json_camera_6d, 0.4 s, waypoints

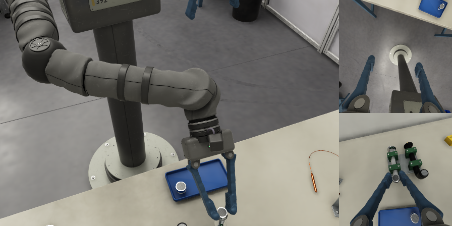R 109 200 628, 22 98 5, -95 22 -23, 22. L 116 -282 807, 0 69 72, -89 33 -31, 124. Camera 698, 0 -69 -72
{"right": {"position": [0.109, 0.200, 0.628], "rotation": [0.232, -0.003, -0.973, -0.948, 0.222, -0.227], "gripper": 0.022}, "left": {"position": [0.116, -0.282, 0.807], "rotation": [0.448, 0.645, -0.620, -0.894, 0.325, -0.308], "gripper": 0.124}}

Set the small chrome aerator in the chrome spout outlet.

{"right": {"position": [0.110, 0.203, 0.630], "rotation": [-0.115, 0.013, -0.993, -0.986, -0.122, 0.112], "gripper": 0.014}, "left": {"position": [0.117, -0.281, 0.806], "rotation": [0.447, 0.645, -0.620, -0.894, 0.324, -0.309], "gripper": 0.124}}
